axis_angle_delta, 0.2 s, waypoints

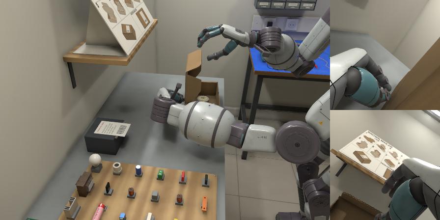R 609 -52 1069, 80 5 -60, 60 4 80, 49, tips 21 23 153, 30 93 155, 6 93 155. L 705 -22 848, -54 -69 -47, -79 62 0, 0, tips 21 -53 153, 30 -68 155, 6 -64 154. Base. Camera 580 1011 1467, 16 -82 -55, -98 -18 -1

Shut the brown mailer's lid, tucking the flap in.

right position: 1.9 0.2 1.9; rotation: -0.12 0.99 -0.02 15.2; gripper: 5.1; thumb: 0.0 -0.1 0.0; index: 0.0 0.1 0.0; middle: 0.0 0.1 0.0
left position: 0.0 0.0 -0.1; rotation: -0.04 0.15 -0.99 0.5; thumb: 0.0 -0.2 0.0; index: 0.0 0.2 -0.1; middle: 0.0 0.1 0.0
base: 0.0 0.0 0.0
